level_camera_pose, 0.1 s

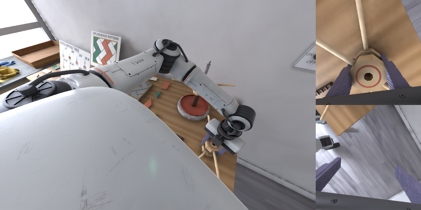R 449 267 -7, 0 100 0, 96 0 26, 128. L 246 528 187, 0 100 0, 59 0 -81, 57. Base. Head 53 49. Camera 558, 0 75 66, 100 0 0
R612567248500600500596500526128 L562632297500600500559500419057 B500500500 E500500

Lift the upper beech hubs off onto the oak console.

L562635297500600500559500419072
